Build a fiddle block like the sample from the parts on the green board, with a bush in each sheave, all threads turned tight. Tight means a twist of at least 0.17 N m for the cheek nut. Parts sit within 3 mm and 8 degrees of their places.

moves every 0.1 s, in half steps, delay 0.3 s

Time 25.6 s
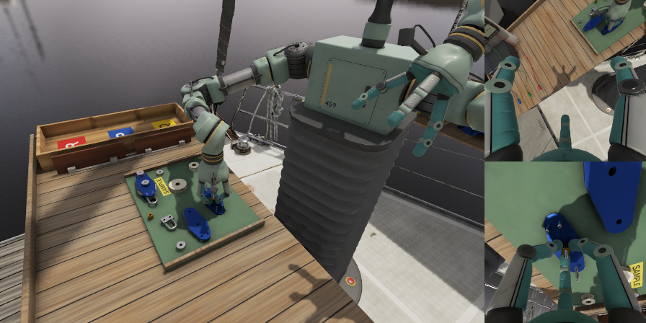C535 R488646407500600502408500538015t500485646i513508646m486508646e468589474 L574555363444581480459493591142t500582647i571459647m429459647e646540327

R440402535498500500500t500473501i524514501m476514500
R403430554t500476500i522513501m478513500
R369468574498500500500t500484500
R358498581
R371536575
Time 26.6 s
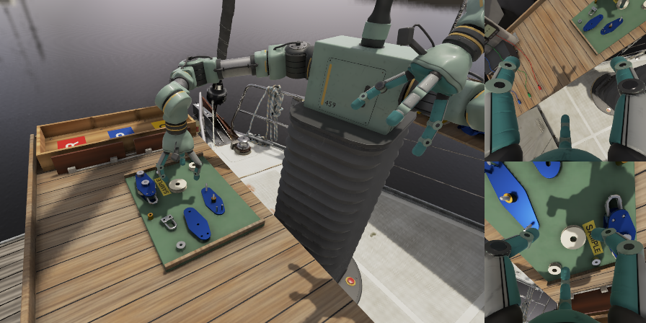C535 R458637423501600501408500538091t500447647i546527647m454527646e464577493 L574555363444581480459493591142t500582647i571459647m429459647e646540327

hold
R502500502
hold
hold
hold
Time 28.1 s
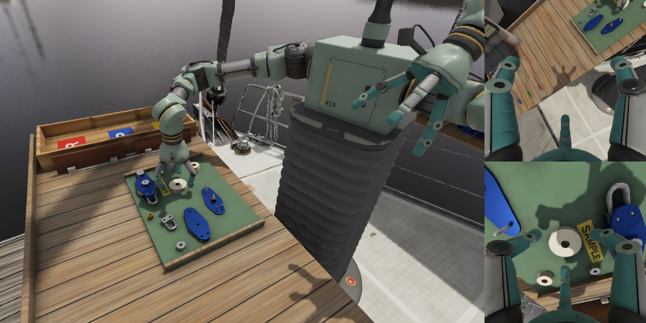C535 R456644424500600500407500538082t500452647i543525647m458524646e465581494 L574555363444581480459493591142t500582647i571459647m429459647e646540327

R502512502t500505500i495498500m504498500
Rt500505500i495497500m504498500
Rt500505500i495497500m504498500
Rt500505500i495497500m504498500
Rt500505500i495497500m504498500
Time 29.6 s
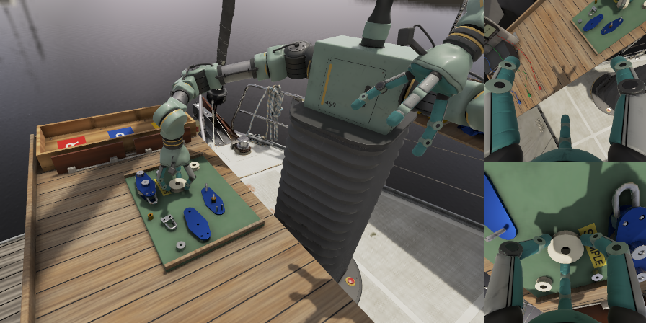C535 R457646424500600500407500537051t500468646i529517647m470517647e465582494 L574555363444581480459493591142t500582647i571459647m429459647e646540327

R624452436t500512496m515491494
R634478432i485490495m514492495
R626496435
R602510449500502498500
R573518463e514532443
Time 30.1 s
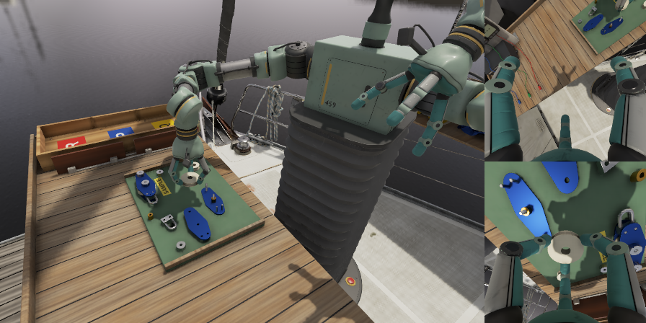C535 R474635415500600500407500537051t500468646i529517647m470517646e464579485 L574555363444581480459493591142t500582647i571459647m429459647e646540327

R544516482
hold
R508502499
hold
hold
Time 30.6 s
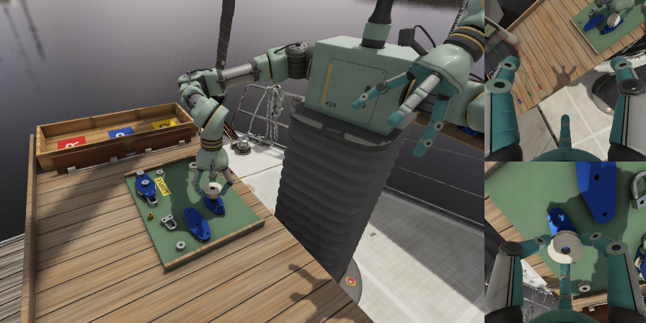C535 R488637407500600500408500538051t500468646i529517647m471517646e466583474 L574555363444581481459493591142t500582647i571459647m429459647e646540327

hold
R502500502499500504500
R503506504495500511500
R505510503492500515500
R505512505489500520500
R507512505489500520500
R507512505489500520500
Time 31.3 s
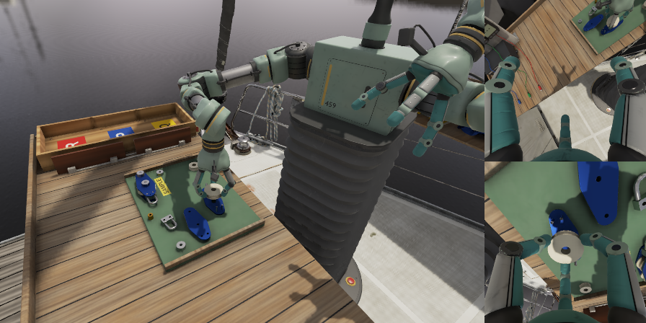C535 R489638407498600499408498538051t500468646i529517647m471517646e467584474 L574555363444581480459493591142t500582647i571459647m429459647e646540327

R507514505489500520500e500500502
R507514505490500518500e498496502
R505512505492500513500e498488498
R505510503e498492498
R502506502e497490496
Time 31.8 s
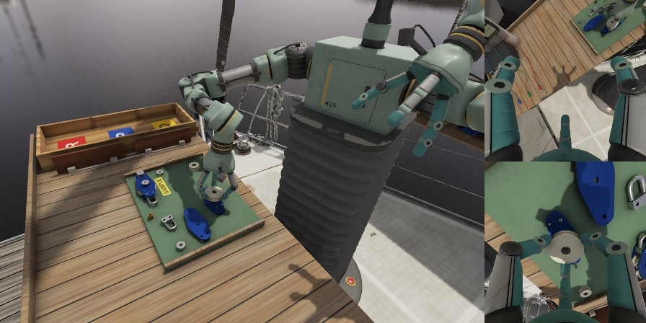C535 R489641407486599492408490538051t500468646i529517647m471517646e467585475 L574555363444581480459493591142t500582647i571459647m429459647e646540327

R500504502e497490496
R498502500
R494500499502500498500
R492500497506500489500
R492500497511500480500
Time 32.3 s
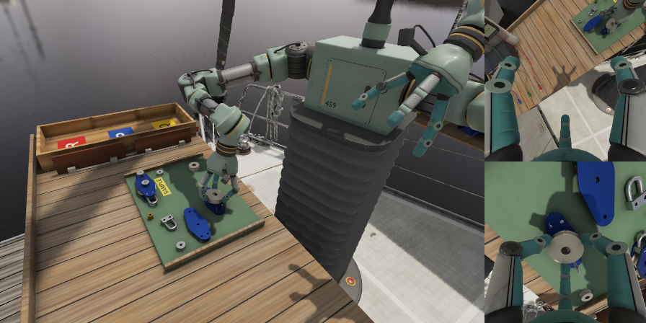C535 R489643408480597489409486539051t500468646i529517647m471517646e466582475 L574555363444581480459493591142t500582647i571459647m429459647e646540327

R491500495516500471500
R493504497517500467500
R496506499i484491494m513491495
R500510500508500485500
R502512502
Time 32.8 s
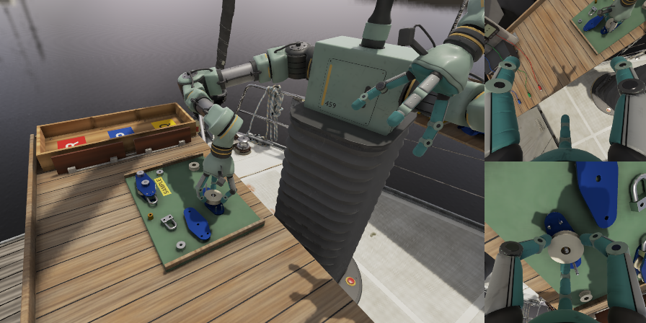C535 R488644407490599495408493538051t500468646i529517647m471517646e466582474 L574555363444581480459493591142t500582647i571459647m429459647e646540327

R502512502
R503512504m515491494
hold
hold
hold
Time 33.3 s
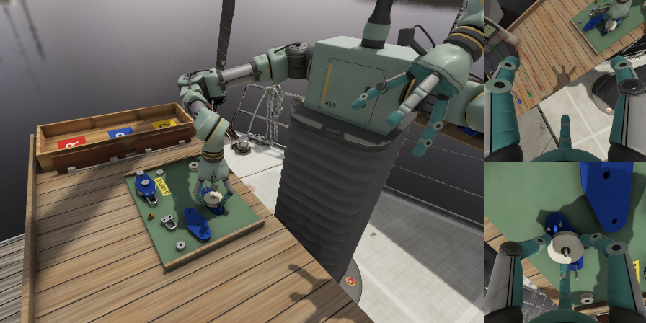C535 R488646407499600500408499538051t500468646i529517647m470517646e467583474 L574555363444581480459493591142t500582647i571459647m429459647e646540327

Rt500511497i486491495m513492496
R500498502500502500500t500505499i494496499m506496499
R500498502500500500500t500499500i501500500m499500500
R500494502t500498500i502501500m498501500
R500480502t500497500i502502500m497501500
R498460500t500496500i503502500m497502500
R484438488498506498500t500493500i505503500m495503500
R464426473495514495500m497502500
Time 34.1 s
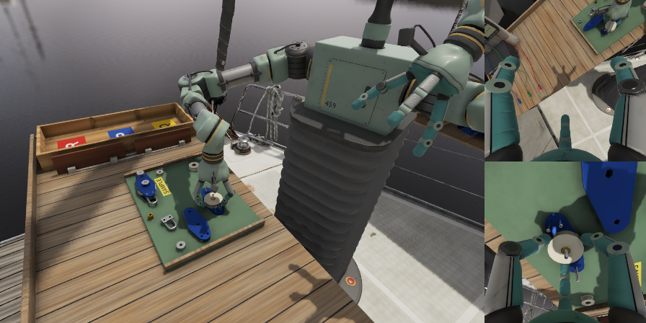C535 R488647407499600500408499538055t500466647i531518647m468518646e467584474 L574555363444581480459493591142t500582647i571459647m429459647e646540327

R432436451490528489500i503501500
R407454431488538486500
R387478417488546484500
R380494412487548482500e516512443
R385512418488544484500
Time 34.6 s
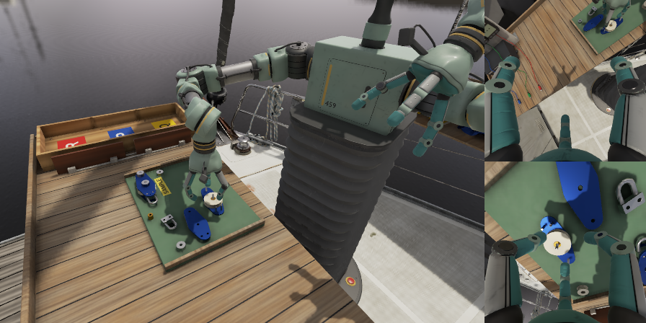C535 R480635401503600496412505548066t500458647i536521647m464520646e466578472 L574555363444580480459493591142t500582647i571459647m429459647e646540327

R403528431490536485500
R435542455493526491500
R464548477495516495500
R487536492
hold
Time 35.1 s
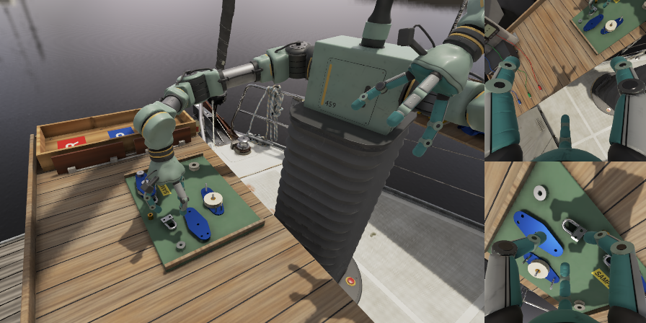C535 R460638385513598488430518569066t500458647i536521647m464520646e469580462 L574555363444581480459493591142t500582647i571459647m429459647e646540327

hold
hold
hold
Rt500504500i496497500m504498500
R503502504t500505500i495497500
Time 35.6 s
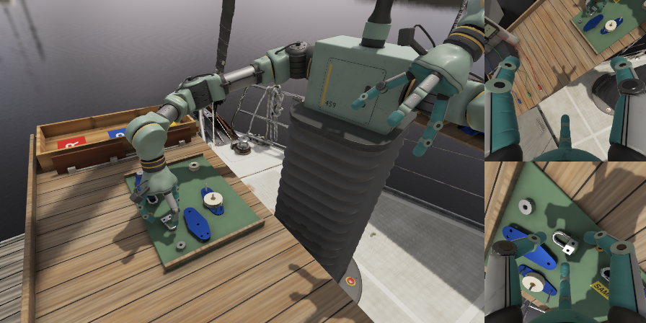C535 R458643384513598486432519571066t500458647i536521647m464520646e470583460 L574555363444581480459493591142t500582647i571459647m429459647e646540327

R503508504500502500500t500505500m504498500
R503512506t500501500i499499500m501500500
R501514504t500505499i494497498m506497499
R501514504t500501500i499499500m501500500
R500514502t500505499i494496498m505497499
R502514502t500500501i501500500m500500501
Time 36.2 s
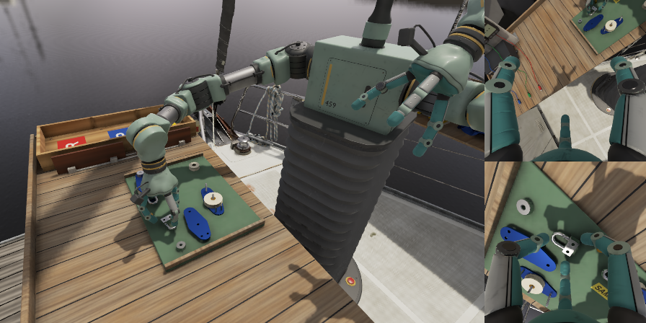C535 R458644384513598486433519572057t500463647i531518647m468518646e470583461 L574555363444581480459493591142t500582647i571459647m429459647e646540327

R502510502i501501500
hold
hold
hold
Rt500507500i497498501m505497500
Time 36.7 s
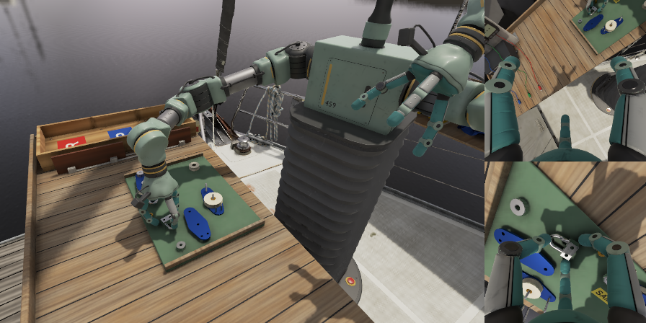C535 R458647384513598486433519572052t500465647i529517646m471517647e471585460 L574555363444581480459493591142t500582647i571459647m429459647e646540327

hold
Rt500507499i496498500
Rt500507500i495497500m505497500
Rt500506500i495497500m505497500
Rt500505500i495497500m505497500
Rt500506500i495497500m505497500
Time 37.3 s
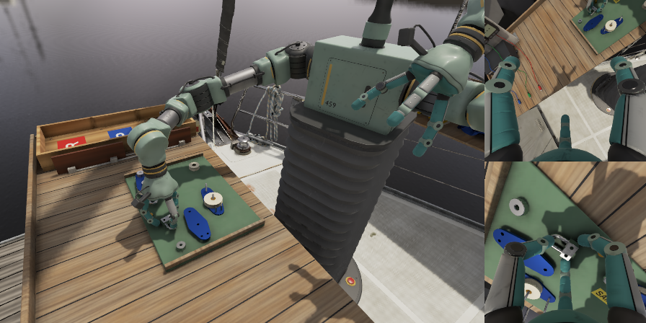C535 R458647384513598486433519572042t500473647i526515647m475514647e471585460 L574555363444581480459493591142t500582647i571459647m429459647e646540327

Rt500506499i499500499m501500499
Rt500506500
Rt500505500i500501499
Rt500505500
Rt500505500m501500500
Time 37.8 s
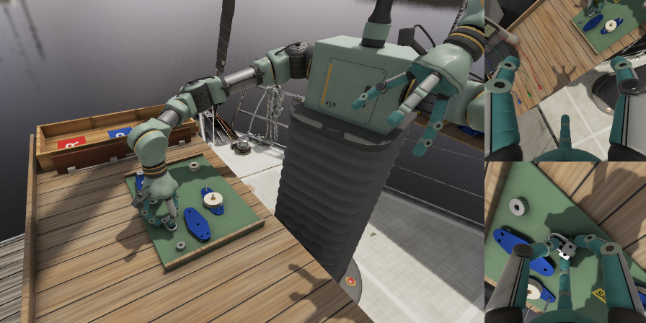C535 R458647384513598486433519572030t500482647i523513647m478512647e471585460 L574555363444581480459493591142t500582647i571459647m429459647e646540327

Rt500505500
Rt500505500
Rt500505500
Rt500502499i497498499m504498499
Rt500504497i491495497m510495496
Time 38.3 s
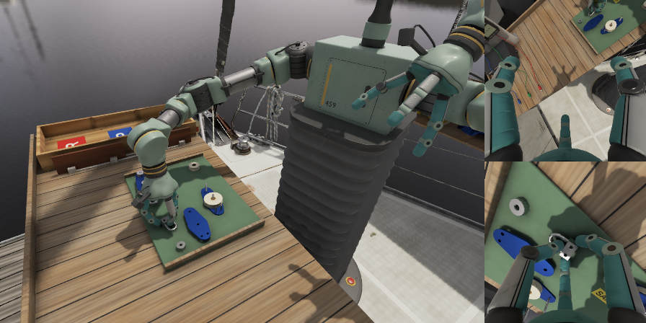C535 R458647384513598486433519572026t500490647i524514647m477513647e471585460 L574555363444581480459493591142t500582647i571459647m429459647e646540327

Rt500507495i486492494m515492493
Rt500509495i485493494m515492493
Rt500508496m514494494
Rt500507496
hold
